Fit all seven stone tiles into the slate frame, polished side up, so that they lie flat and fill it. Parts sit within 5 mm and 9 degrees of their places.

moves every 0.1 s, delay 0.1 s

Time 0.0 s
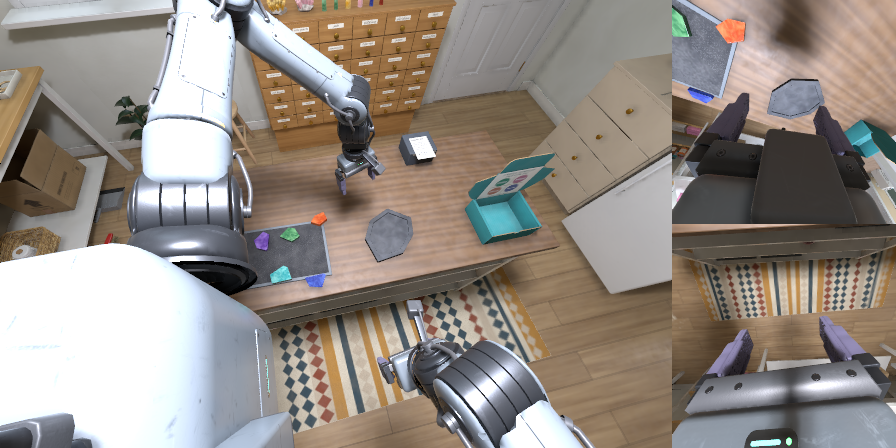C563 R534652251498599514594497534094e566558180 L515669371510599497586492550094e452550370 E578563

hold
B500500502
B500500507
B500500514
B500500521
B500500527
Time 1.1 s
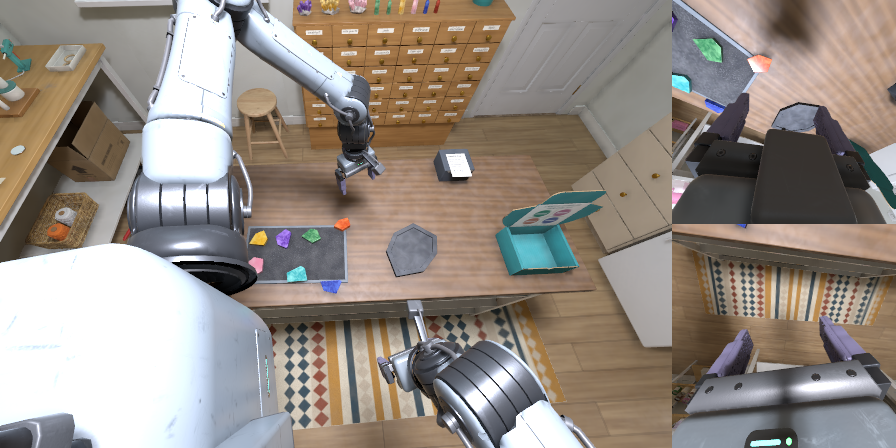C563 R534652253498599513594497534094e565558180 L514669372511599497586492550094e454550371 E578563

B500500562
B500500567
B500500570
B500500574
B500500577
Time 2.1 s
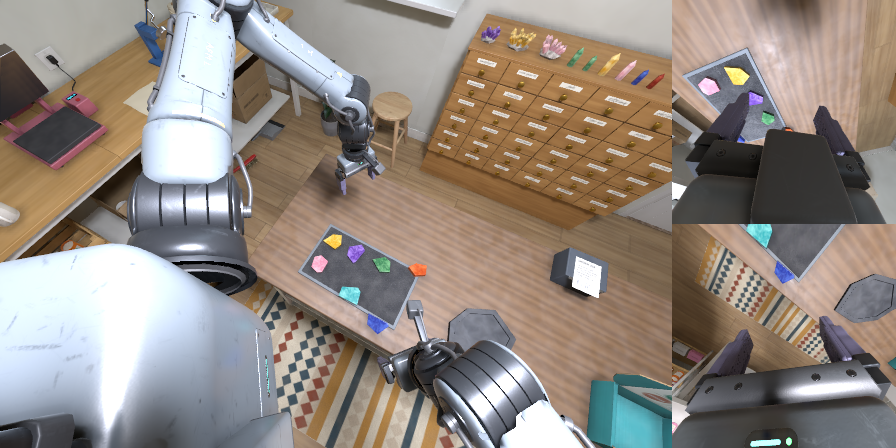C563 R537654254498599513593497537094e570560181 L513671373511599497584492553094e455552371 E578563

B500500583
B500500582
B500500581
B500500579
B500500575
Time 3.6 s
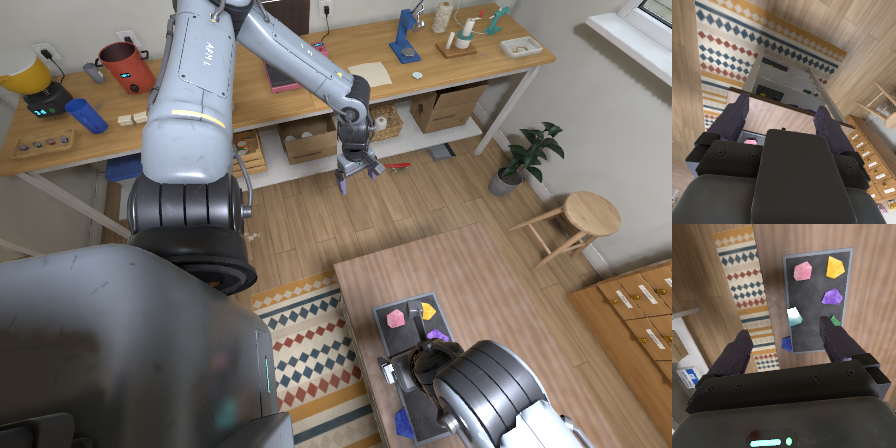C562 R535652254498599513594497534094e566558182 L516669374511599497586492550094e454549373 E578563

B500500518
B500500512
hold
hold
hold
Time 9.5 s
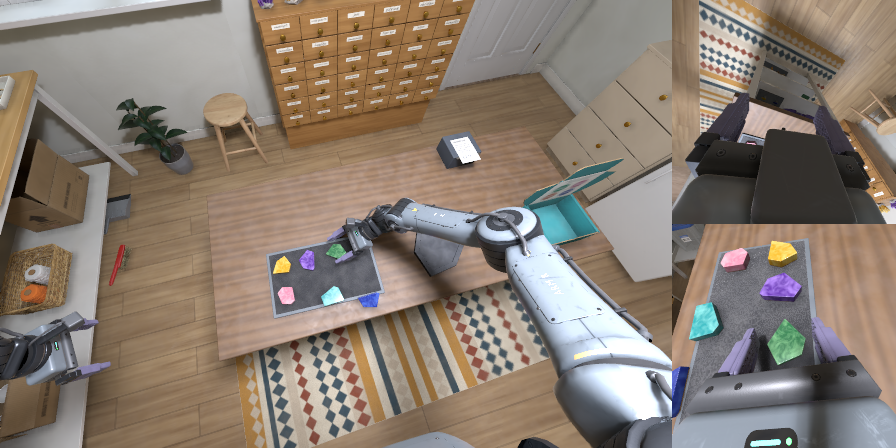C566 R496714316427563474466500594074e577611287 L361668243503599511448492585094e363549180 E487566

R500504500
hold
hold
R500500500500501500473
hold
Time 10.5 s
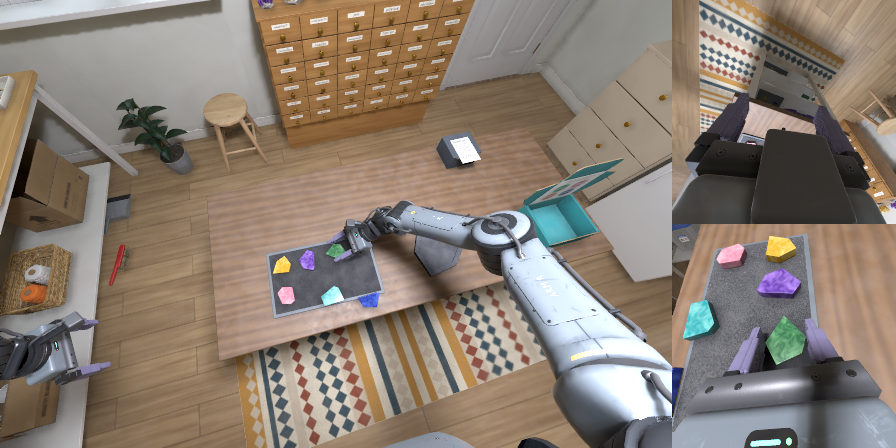C566 R496716316426563475467500594057e576613287 L361668243503599511448492585094e363549180 E487566

hold
R500496500
R500491500
R500486501
R501483501
R503481502500502500500
R505481502499505500500
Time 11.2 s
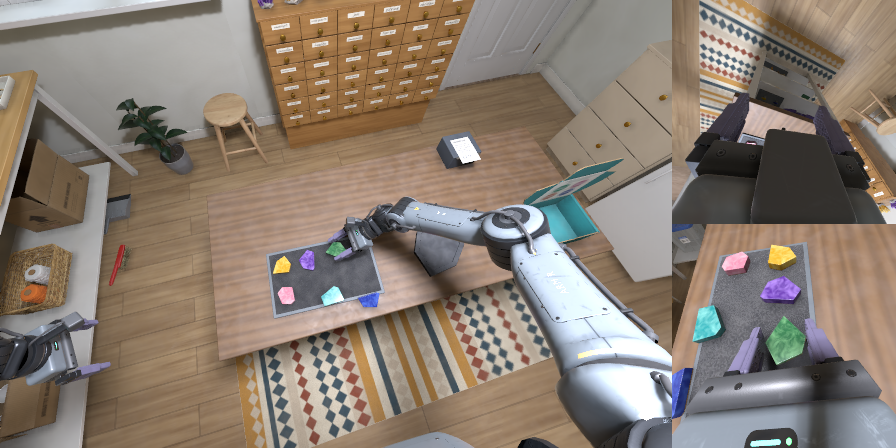C566 R496711316426563475467500595057e580609288 L361668243503599511448492585094e363549180 E487566

R510486504499511500500
R515492506500516501500
R518497507500519501500
R518499508500519500500
R518499508500518500500
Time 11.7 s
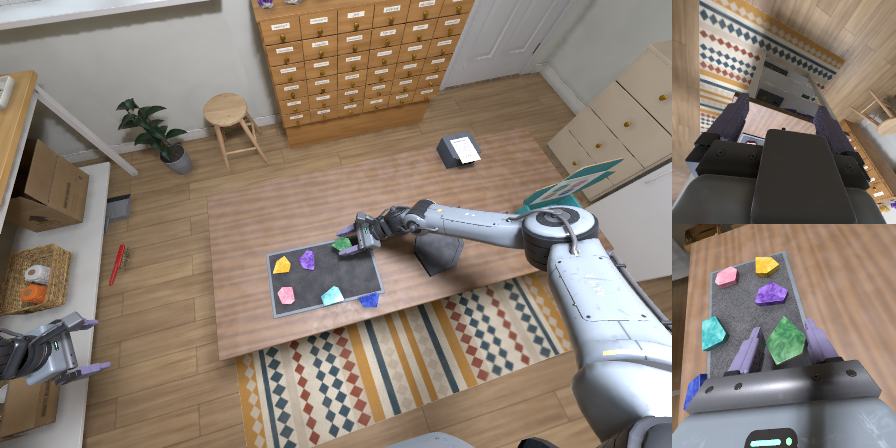C566 R503705319422562492490500600057e596606285 L361668243503599511448493585094e363549180 E487566

R518500508500519500500
R518500508500519500500
R518500507500518500500
R519500508500518500500
R519500507500519500500
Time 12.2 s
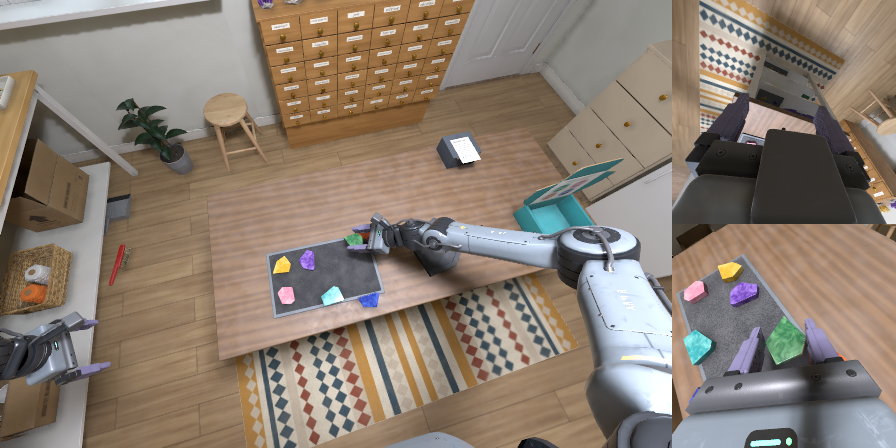C566 R513705323425563519525501597057e609607277 L361668243503599511448492585094e363549180 E487566

R519500507500519500500
R519500507501519501500e511501490
R520500507501518500500e509501491
R520500507500518500500
R520499508500519500500
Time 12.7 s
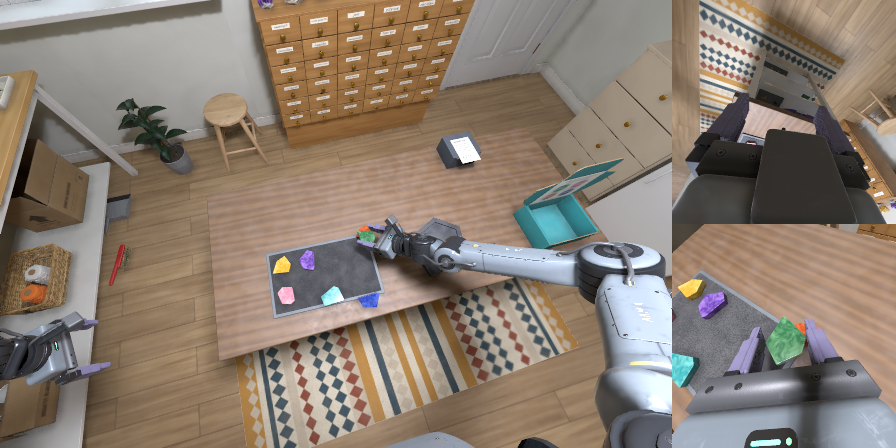C566 R523705327436563545557500582057e616608270 L361668243503599511448492585094e363549180 E487566

R520500506500519500500
R521500506500519500500
R521500506500518500500
R521500507500518500500
R520500506500519500500
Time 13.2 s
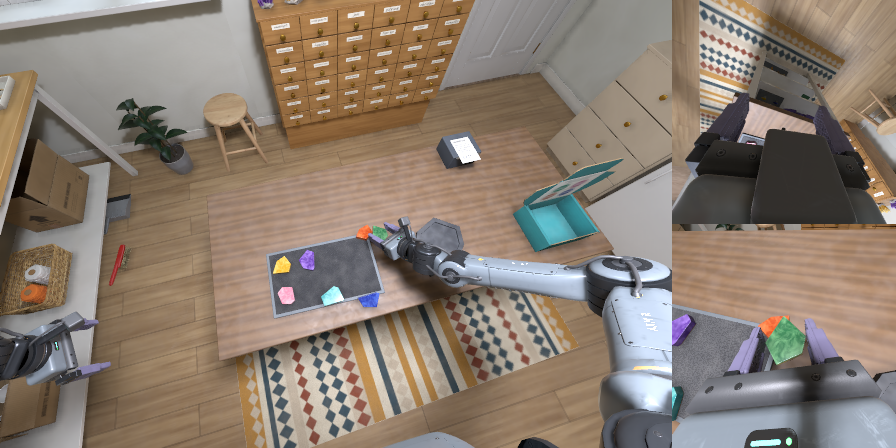C566 R535705331456563564582501557057e619611265 L361668243503599511448492585094e363549180 E487566

R520500505501519500500
R520500505501518500500
R522500505500518500500
R522499506500519500500
R521500505500519499500
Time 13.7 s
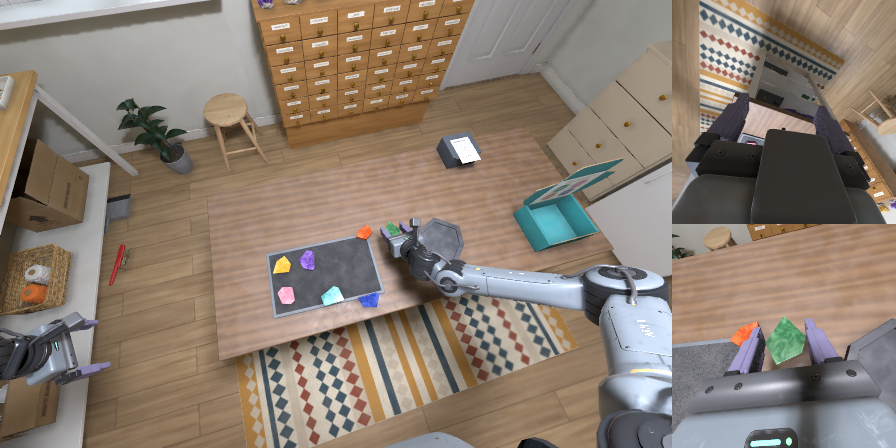C566 R546705334480562576597501525057e619614262 L361668243503599511448492585094e363549180 E487566

R521500504500519499500
R521500504500518500500
R522500503500518500500
R522499503500519500500
R521499504500519500500
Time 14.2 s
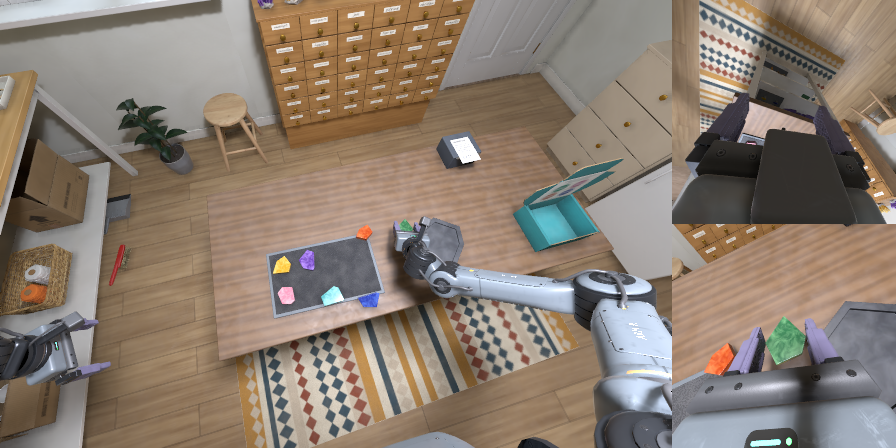C566 R558705336508563577599500489057e617618261 L361668243503599511448492585094e363549180 E487566

R521500503500519500500
R521500503500519500500
R521500503500518499500
R521500502500518499500
R521500502500519500500
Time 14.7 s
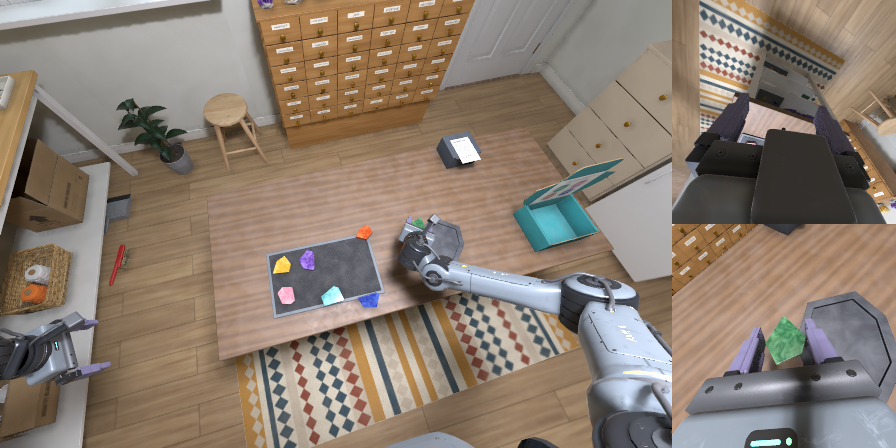C566 R570705338535563569589500455057e613622260 L361668243503599511448492585094e363549180 E487566

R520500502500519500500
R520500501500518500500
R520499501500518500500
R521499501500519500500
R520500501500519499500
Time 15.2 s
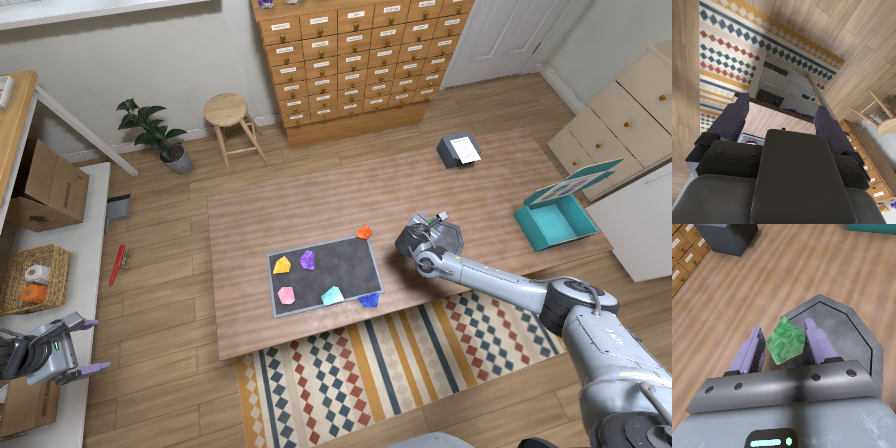C566 R581705339557563553568500427057e608627258 L361668243503599511448492585094e363549180 E487566

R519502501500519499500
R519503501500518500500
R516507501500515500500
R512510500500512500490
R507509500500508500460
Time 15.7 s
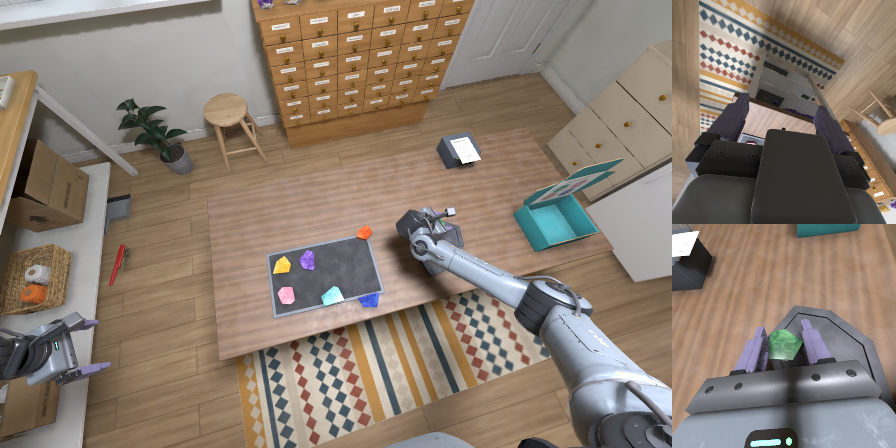C566 R592706339572563531540500408047e600631259 L361668243503599511448492585094e363549180 E487566

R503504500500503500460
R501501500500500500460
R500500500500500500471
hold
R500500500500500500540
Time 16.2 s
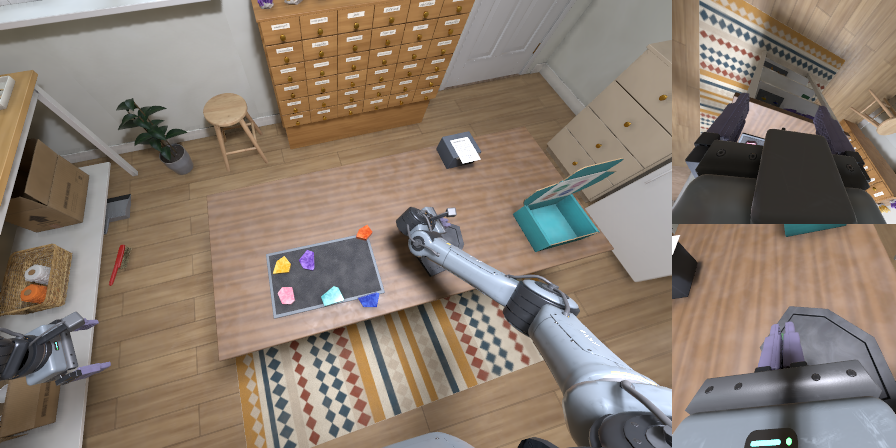C566 R594709339574563525533499406004e596633260 L361668243503599511448492585094e363549180 E487566

R500500500500500500540
R500500500500500500540
R500500500500500500540
R500500500500500500540
R500500500500500500540
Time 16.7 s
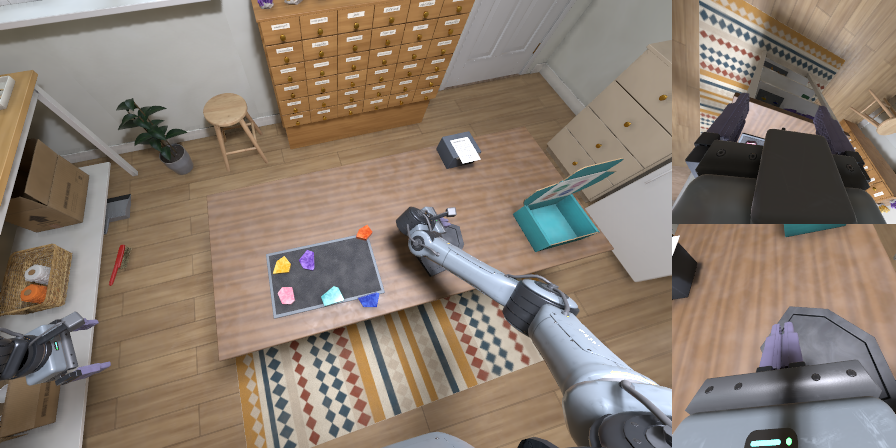C566 R594709339574563525533499405012e596633260 L361668243503599511448492585094e363549180 E487566

R500500500500500500540
R500500500500500500540
R500500500500500500540
R500500500500500500529
hold
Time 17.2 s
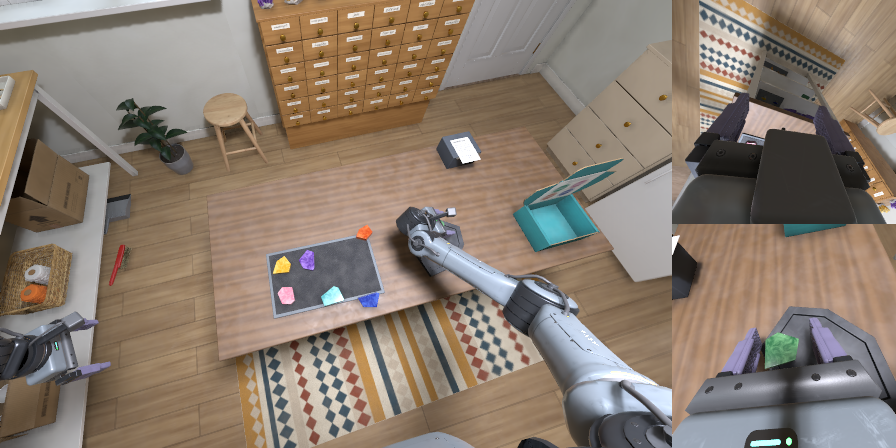C566 R594709339574563525533499405076e596633260 L361668243503599511448492585094e363549180 E487566

hold
hold
hold
R500495501500497500484
R500490501500494500500
R501490502500489499500
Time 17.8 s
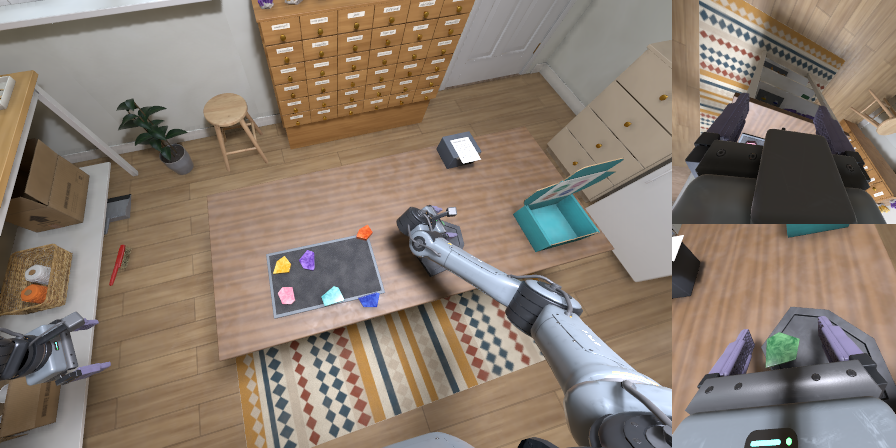C566 R594707340573563528536500407091e597632259 L361668243503599511448492585094e363549180 E487566

R500492503499484499500
R500496503499481499500
R500499504500481499500
R499500504500481499500
R498500504500481499500
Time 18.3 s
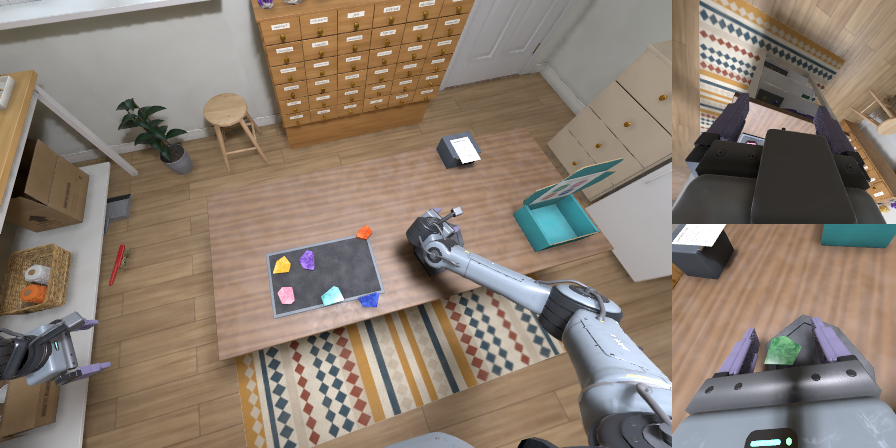C566 R594705341562562548563498422075e609627257 L361668243503599511448493585094e363549180 E487566

R499500503500481499500
R499500503500482499500
R499500503501482499500
R498499503501481499500
R498499502500481499500
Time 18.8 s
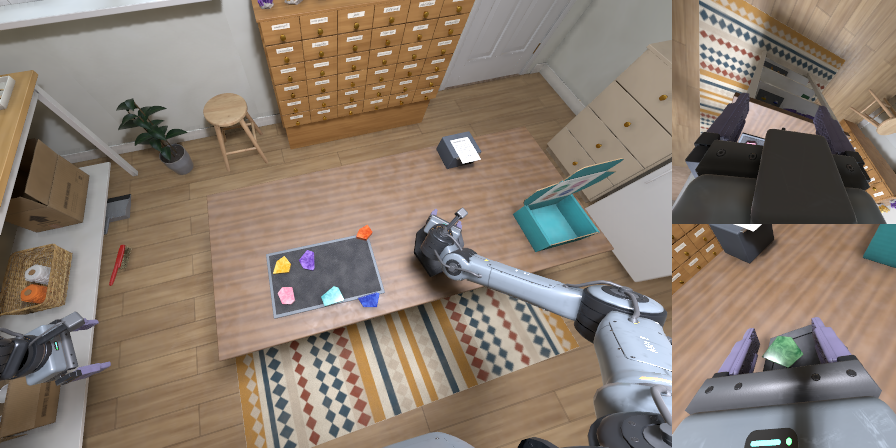C566 R593705343543560568586496449075e619620255 L361668243503599511448492585094e363549180 E487566

R498500502500481499500
R497500502501482499500
R498500502501482499500
R498500502501481499500
R498500501501481499500
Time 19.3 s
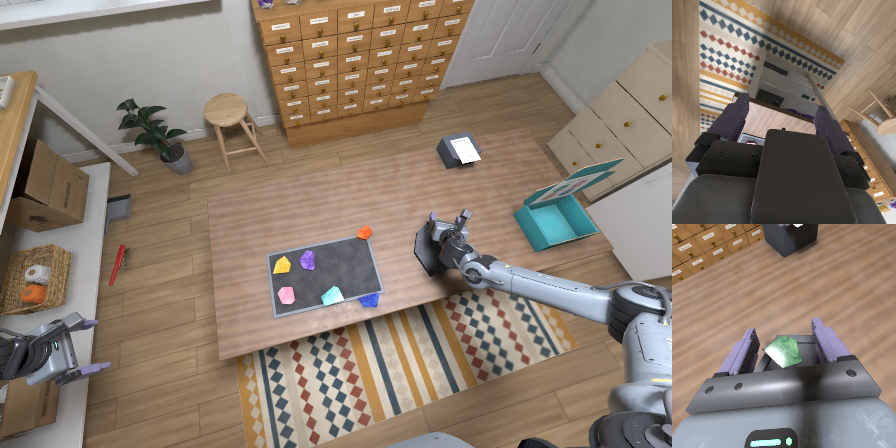C566 R592704344518559579598494482075e627612254 L361668243503599511448492585094e363549180 E487566

R497500501501481500500
R497499501501482500500
R498499501501482499500
R498499501501481499500
R498500500501481500500
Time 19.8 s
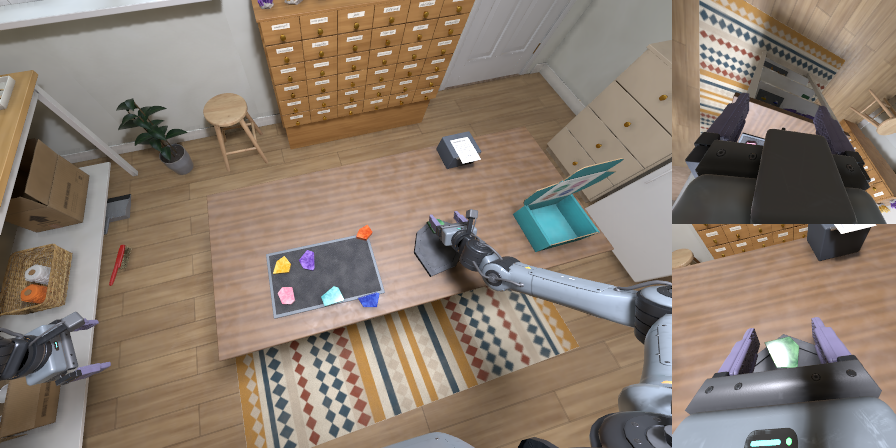C566 R590704344490557582598493517075e631607252 L361668243503599511448492585094e363549180 E487566

R498500499501482500500
R497500499501482499500
R497500499501481499500
R498499499501481500500
R498500499501481500500
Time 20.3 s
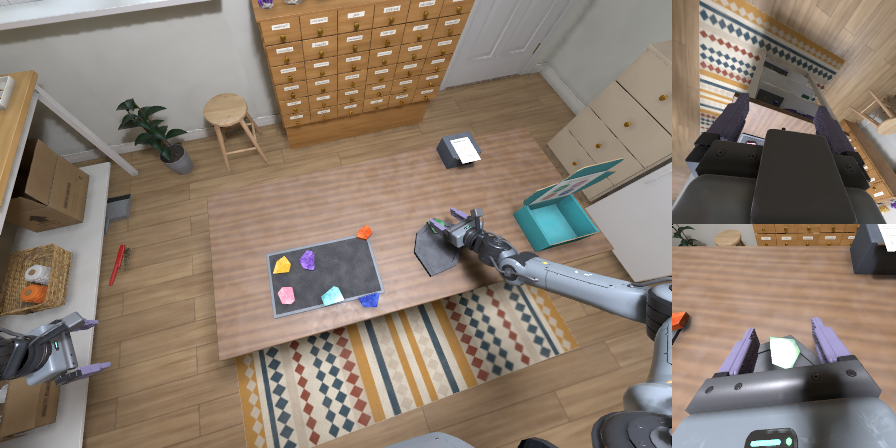C566 R589704344462556574586491550075e633604253 L361668243503599511448492585094e363549180 E487566

R498500499501481500500
R497500498501482500500
R498499498501482500500
R498500498501481500500
R498500498501481501500
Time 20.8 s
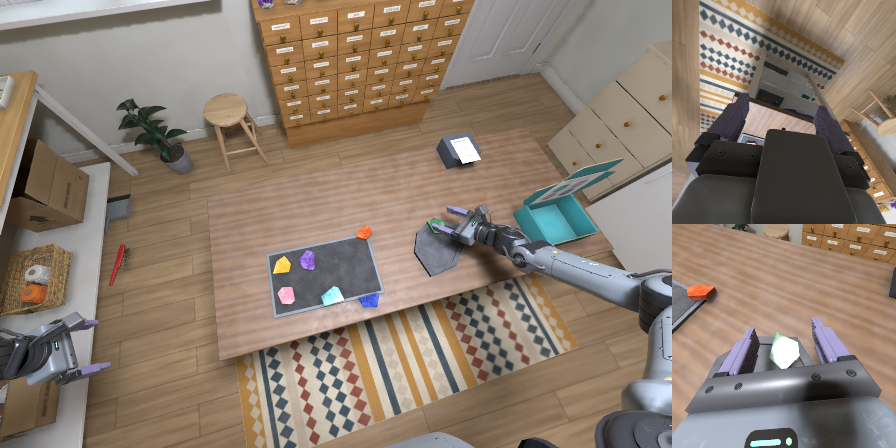C566 R588704343439554558563490577075e631603256 L361668243503599511448492585094e363549180 E487566

R498502497501482501500
R498504497501485500500
R499505498501488500500
R500505499500492500500
R500504500500495500500
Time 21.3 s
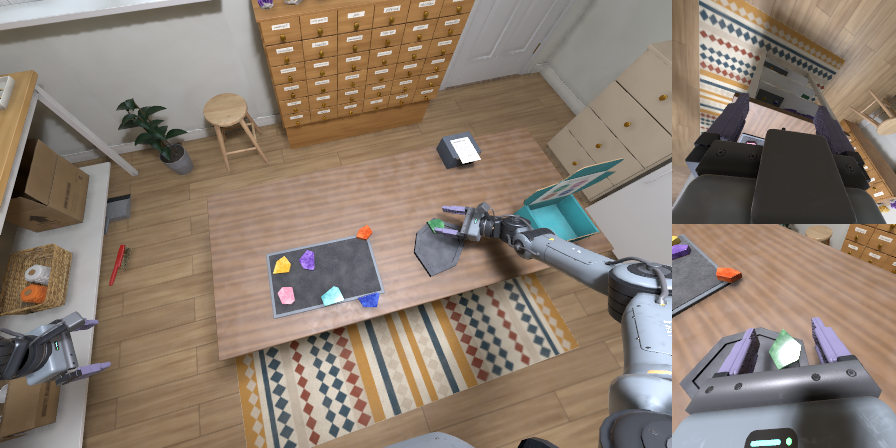C566 R587706342425553539539489591075e624607262 L361668243503599511448492585094e363549180 E487566

R500504500
R500505499
hold
R499502500
hold
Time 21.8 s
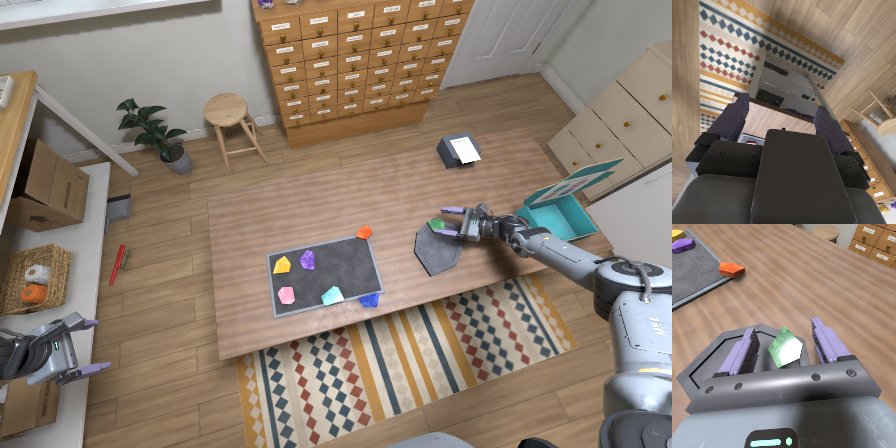C566 R587708342423553537536489592075e621610263 L361668243503599511448492585094e363549180 E487566

hold
hold
R501504500
R500508500500500499500
R499511499
R499513499500500499500
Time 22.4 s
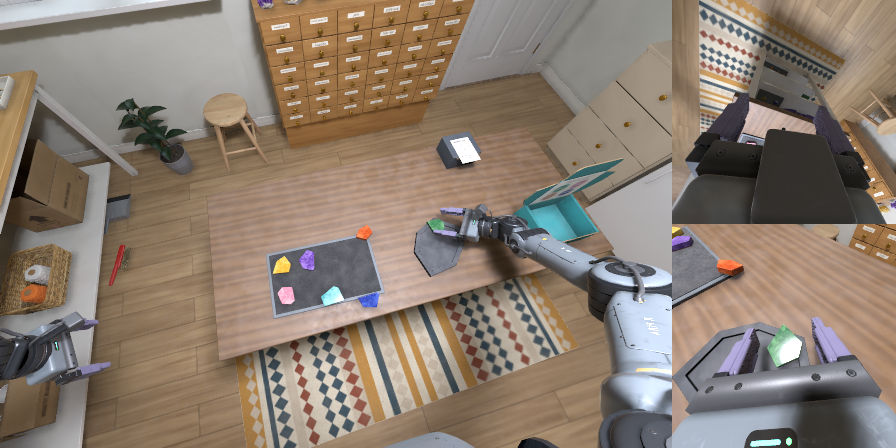C566 R587710342424553537536488592075e620612263 L361668243503599511448492585094e363549180 E487566

R499512499
R499509500
R501506501
R500504500
hold
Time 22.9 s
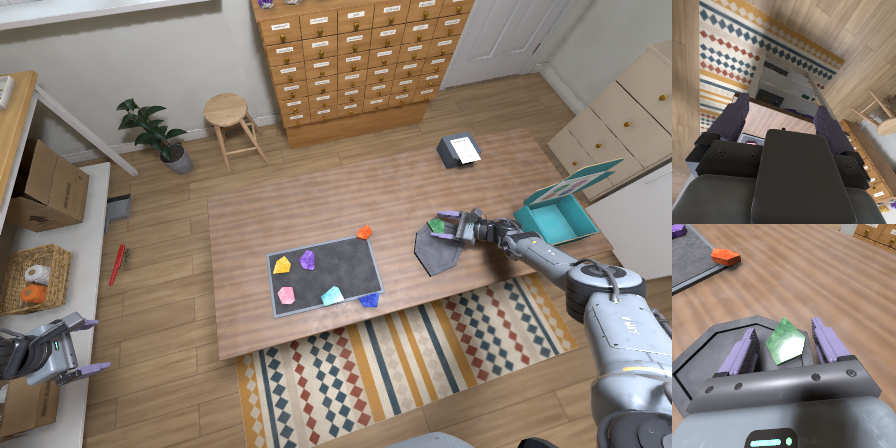C566 R587715342424554537536488592075e614617264 L361668243503599511448492585094e363549180 E487566

hold
R501500500500500500473
hold
hold
hold
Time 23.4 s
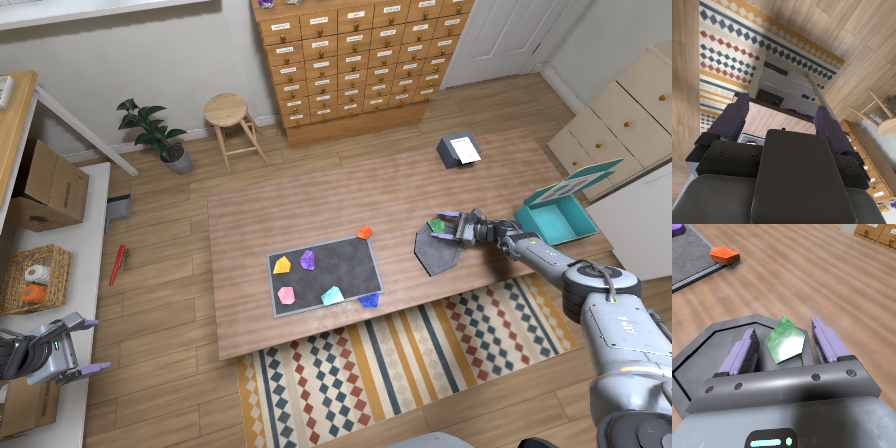C566 R587715341424554537536488592075e614618264 L361668243503599511448492585094e363549180 E487566

hold
hold
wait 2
R500496500
R500491500
R501486501
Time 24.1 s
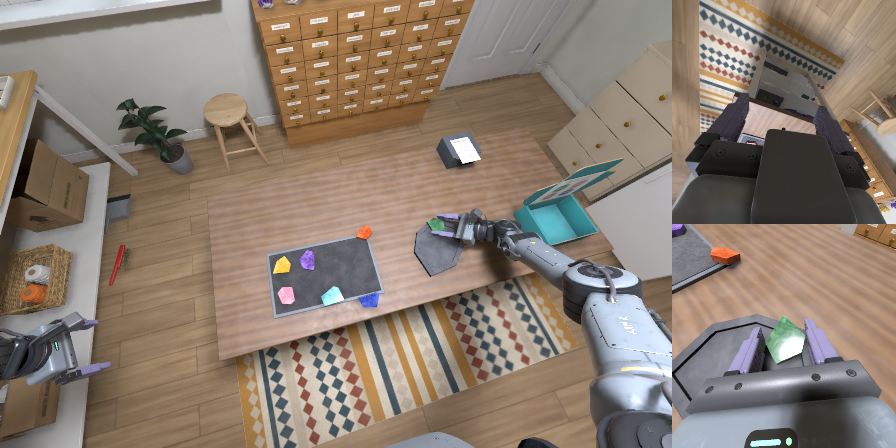C566 R587715341424554537536488592057e614617264 L361668243503599511448492585094e363549180 E487566

R500482501
R500481501500502500500
R501482501500506500500
R501486502500512500500
R501492502499516500500
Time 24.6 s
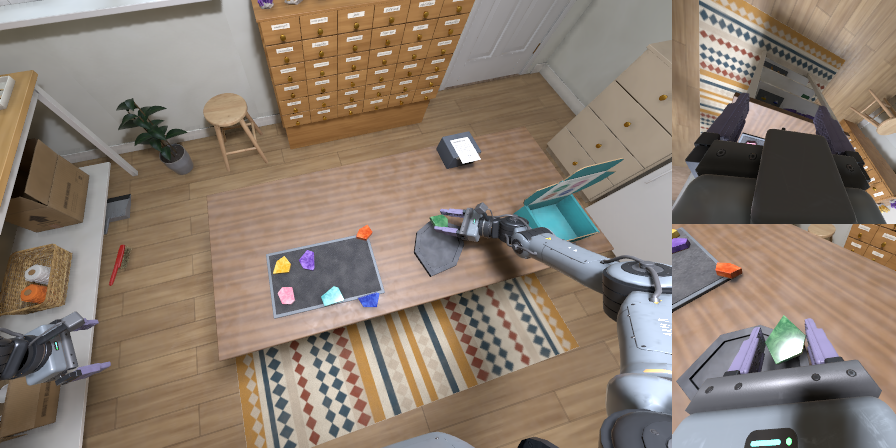C566 R587706342426554540540488591057e624607262 L361668243503599511448492585094e363549180 E487566

R501497502499518500500
R501498503499519501500
R502500503499519501500
R502500503499519500500
R502500502499518500500
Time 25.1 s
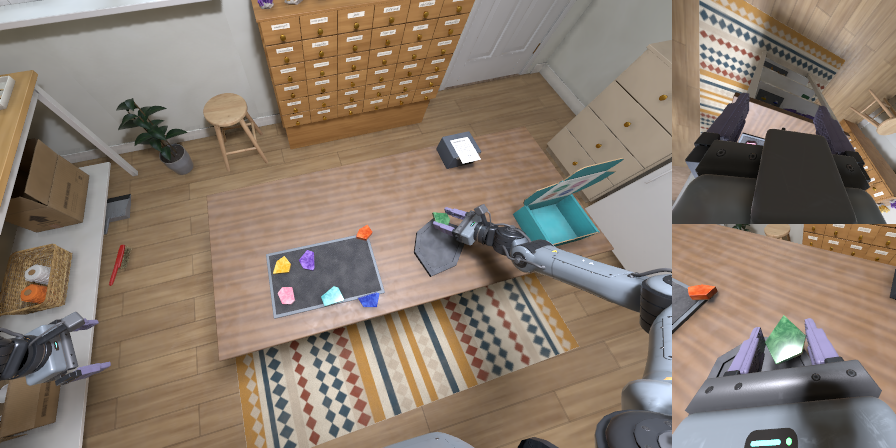C566 R588704343443555561568490572057e631603256 L361668243503599511448492585094e363549180 E487566

R502500501499518500500
R503500501499519501500
R503500501499519501500
R502500502499518501500
R502500501499518501500
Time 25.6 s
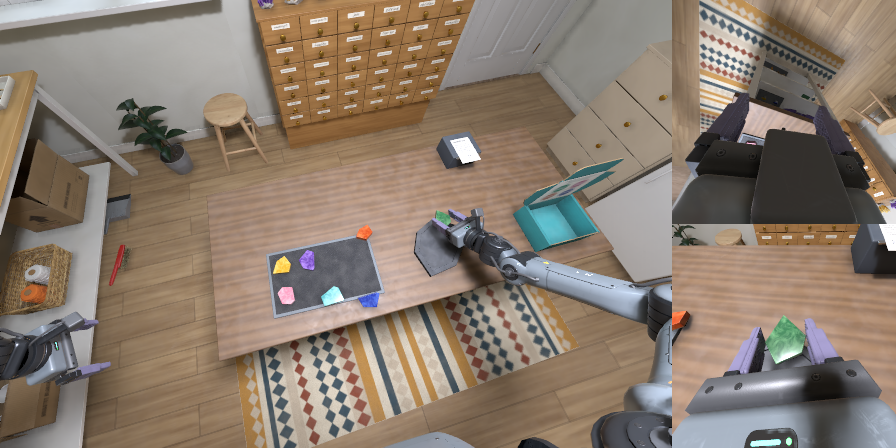C566 R589704344467556576589492544057e633604253 L361668243503599511448492585094e363549180 E487566

R502500500499519500500
R503500500499519500500
R502500501499519501500
R503500501499519501500
R503500499499518501500
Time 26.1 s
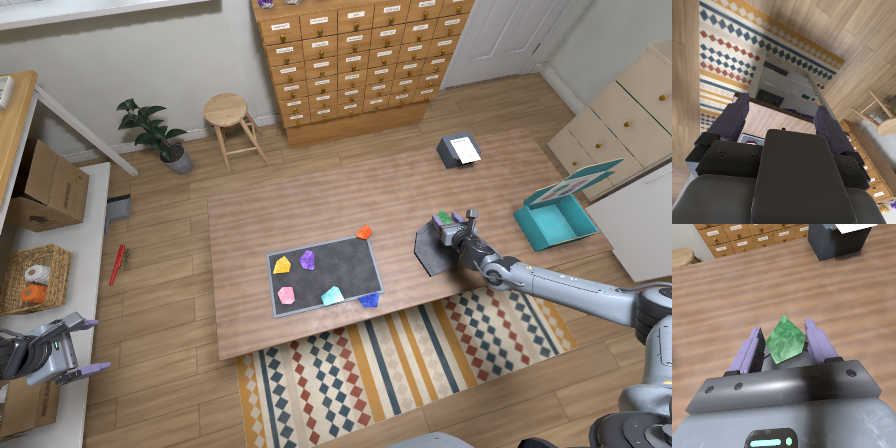C566 R590704344495557582599494510057e631607252 L361668243503599511448492585094e363549180 E487566

R502500499500518501500
R502500499500519501500
R502500499500519501500
R503500499499519501500
R503500498499519501500
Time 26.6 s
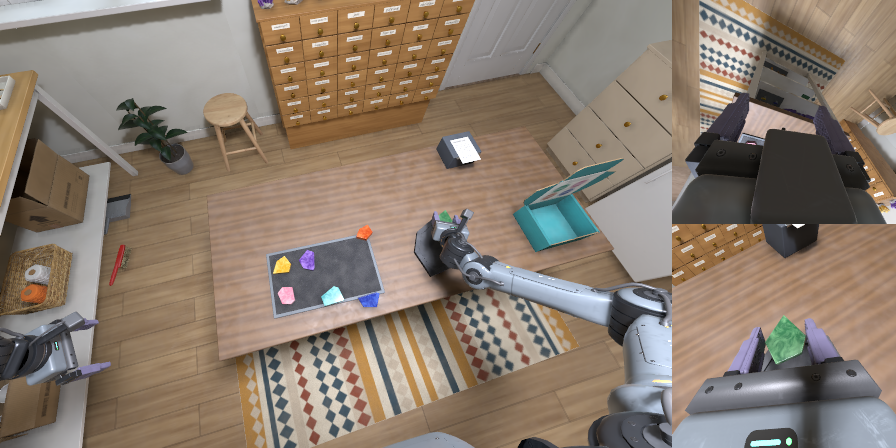C566 R592704344523558578597496475057e626614253 L361668243503599511448492585094e363549180 E487566

R502500498500518501500
R502500498500518501500
R502500498500519501500
R502500497500519501500
R501500497500519501500
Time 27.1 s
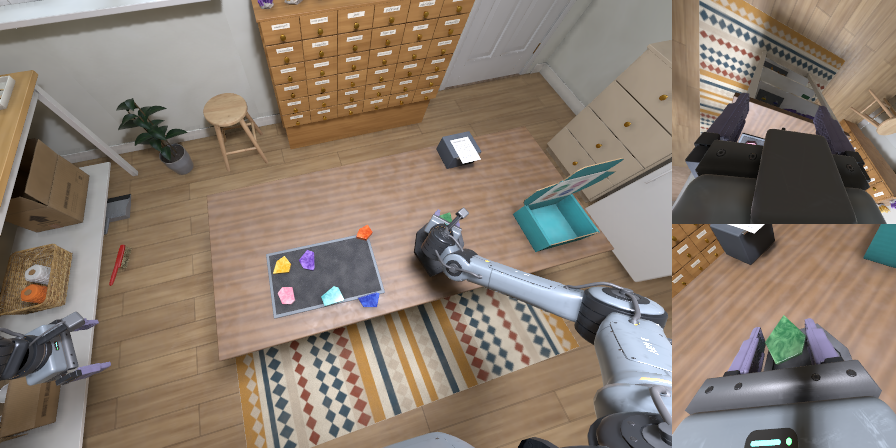C566 R593704343547560565582498443057e618621254 L361668243503599511448492585094e363549180 E487566

R501500497500519501500
R501500497500518501500
R501500497500518501500
R501501497501519501500
R500504497501518501500
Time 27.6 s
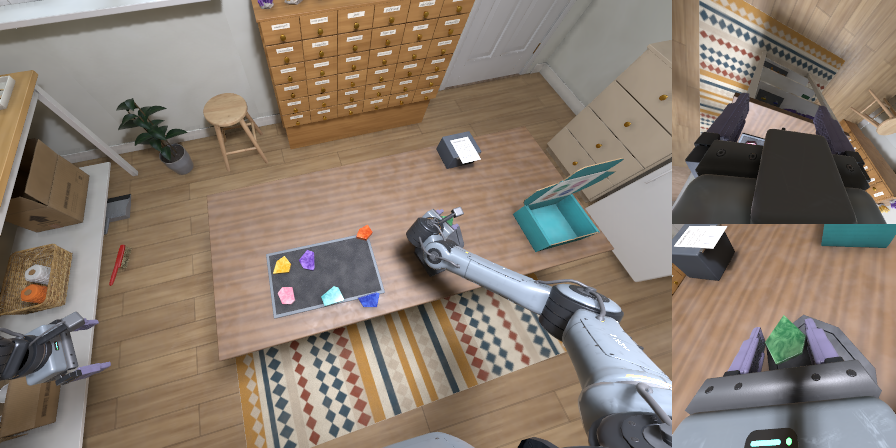C566 R594705341565561545557499418057e608628257 L361668243503599511448492585094e363549180 E487566

R500508497500515501500
R500510497500512501500
R500509499501508501500
R500507500501505500500
R500506500
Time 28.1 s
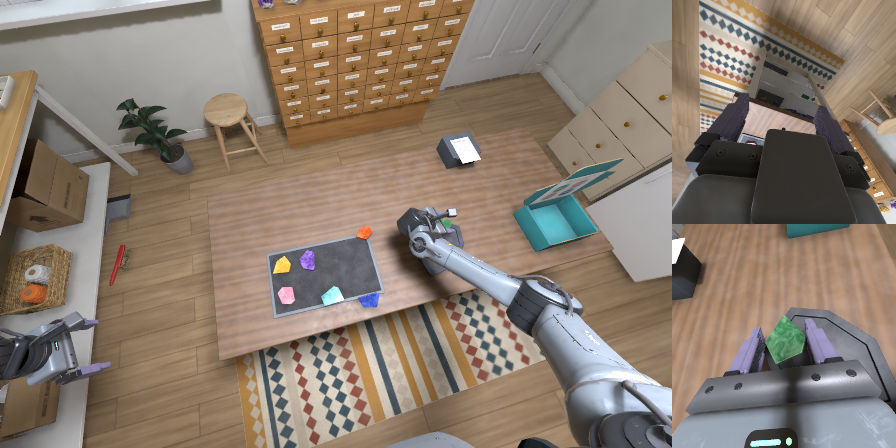C566 R594709340573562527534501406057e597632260 L361668243503599511448492585094e363549180 E487566

R500506500
R500506500
R500504500
hold
hold
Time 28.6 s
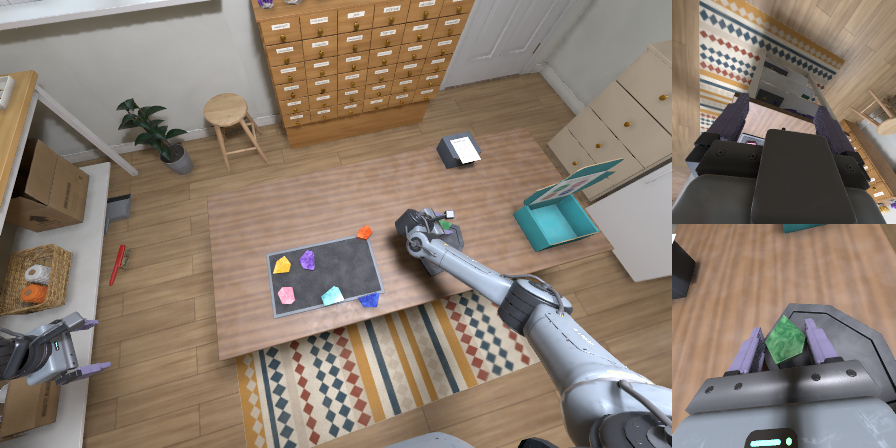C566 R594712340574562526532501405057e594634260 L361668243503599511448492585094e363549180 E487566

R500500500
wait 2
R500501499499501500500
R499503499
R499504500
R499504500
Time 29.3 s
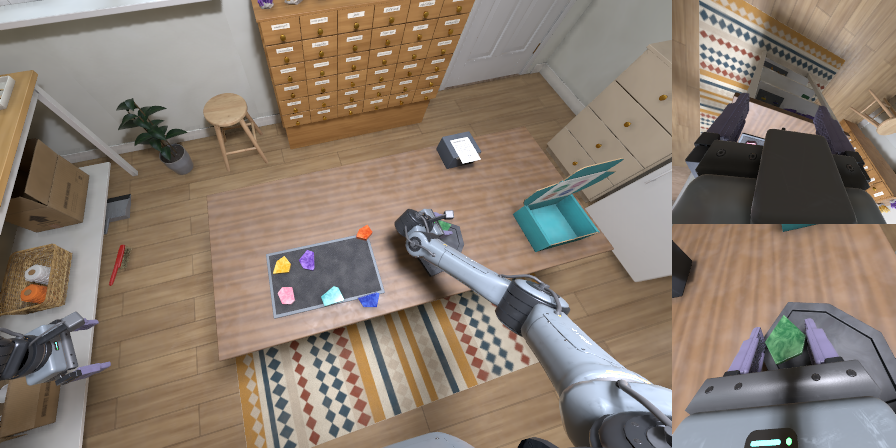C566 R594713339574562525531501405057e593634260 L361668243503599511448492585094e363549180 E487566

R500505500
R500505500
R500505500
R500504500
R499503501
